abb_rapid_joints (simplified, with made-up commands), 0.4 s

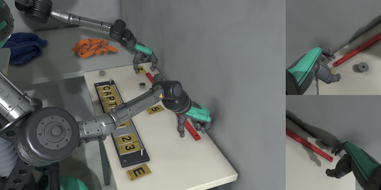R joints 33 32 -45 79 23 -52 35, 573 -201 35, 2 0 -100, 100 3 2, 56, tips 15 11 125, 24 82 125, 6 82 125, -10 40 66, -21 39 59. L joints 35 40 -52 85 24 -53 46, 557 223 37, 2 0 -100, -100 -4 -2, 56, tips 15 -11 124, 23 -82 125, 6 -82 125, -10 -41 66, -21 -39 59. Torso joints 361. Camera 228 -741 608, 26 78 -57, 95 -32 0
T_ROB_R: MoveAbsJ [33.4,32.4,-44.7,79.3,23.4,-52.4,34.9], v10, fine, tool0;
T_ROB_R: g_MoveTo 56.3;
T_ROB_R: Set_thumb [15.1,11.0,124.5];
T_ROB_R: Set_index [23.7,82.1,125.1];
T_ROB_R: Set_middle [6.0,82.3,125.2];
T_ROB_R: Set_ring [-9.8,40.0,66.1];
T_ROB_R: Set_little [-21.1,38.8,59.4];
T_ROB_L: MoveAbsJ [35.1,39.9,-51.9,84.6,23.7,-52.6,46.2], v10, fine, tool0;
T_ROB_L: g_MoveTo 55.8;
T_ROB_L: Set_thumb [14.8,-11.4,124.2];
T_ROB_L: Set_index [23.3,-82.2,125.4];
T_ROB_L: Set_middle [6.2,-82.3,125.0];
T_ROB_L: Set_ring [-10.2,-40.7,65.9];
T_ROB_L: Set_little [-21.2,-39.3,59.4];
Set_torso [360.6];

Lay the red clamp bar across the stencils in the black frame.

T_ROB_R: MoveAbsJ [33.0,31.0,-45.1,76.3,22.4,-50.1,34.9], v50, fine, tool0;
T_ROB_R: g_MoveTo 56.5;
T_ROB_R: Set_thumb [15.2,10.7,124.5];
T_ROB_R: Set_index [23.7,82.3,125.1];
T_ROB_R: Set_ring [-9.8,40.0,66.2];
T_ROB_R: Set_little [-20.9,38.8,59.4];
T_ROB_L: MoveAbsJ [34.4,38.0,-52.4,81.4,22.0,-50.3,46.4], v50, fine, tool0;
T_ROB_L: g_MoveTo 56.0;
T_ROB_L: Set_thumb [15.0,-11.5,124.2];
T_ROB_L: Set_index [23.3,-82.4,125.4];
T_ROB_L: Set_middle [6.1,-82.3,124.9];
T_ROB_L: Set_ring [-10.2,-40.6,65.2];
T_ROB_L: Set_little [-21.7,-39.3,58.8];
